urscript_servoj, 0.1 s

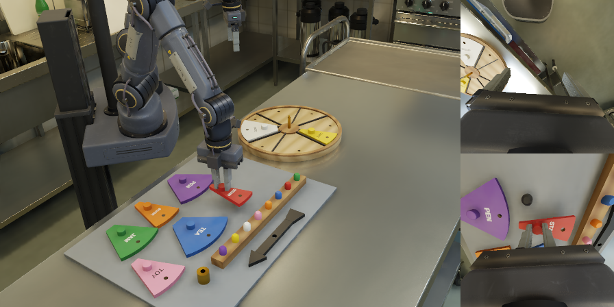R joints 32 17 -27 108 -5 40 71, 263 -522 910, 0 0 -100, 83 -56 0, 20. L joints -28 19 -5 99 -18 71 30, 413 113 1078, 0 0 -100, 0 100 0, 110. Torso joints 537. Base. Camera 147 -1597 1666, 11 85 -52, 98 -17 -6
servoj([0.5580, 0.2906, -0.4714, 1.8935, -0.0890, 0.6901, 1.2353]) # right
rq_move(208) # right
servoj([-0.4919, 0.3336, -0.0935, 1.7346, -0.3094, 1.2321, 0.5282]) # left
rq_move(0) # left
set_torso([0.537])
set_base([0.000, 0.000, 0.0000])

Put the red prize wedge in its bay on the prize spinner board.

servoj([0.4855, 0.2017, -0.4676, 1.8942, -0.1618, 0.7876, 1.2295]) # right
rq_move(254) # right
servoj([-0.4917, 0.3345, -0.0935, 1.7337, -0.3092, 1.2322, 0.5279]) # left
set_base([0.000, 0.000, 0.0006])
